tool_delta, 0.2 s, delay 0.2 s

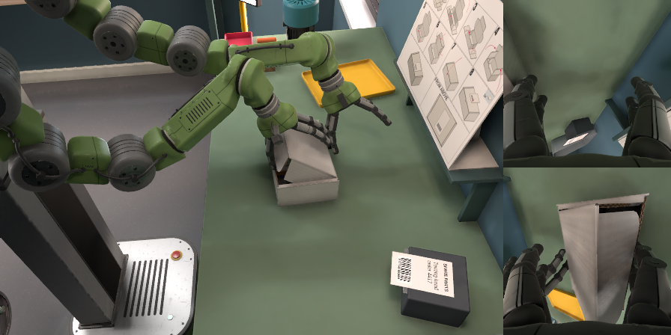R 63 693 726, 45 89 3, -89 45 -5, 126, tips 19 -74 147, 18 72 147, -18 73 147, -18 -74 147. L 227 717 796, 46 85 -27, 89 -42 21, 126, tips 18 74 147, 18 -81 143, -18 -74 146, -18 74 147. Base. Camera 1633, -6 72 69, 100 8 0

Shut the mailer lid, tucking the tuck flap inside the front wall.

R499502506502500500500t500499499i500501500m500498501r500501499 L542530453508499496500t500501500i500507503m500500500r500500500 B500500500
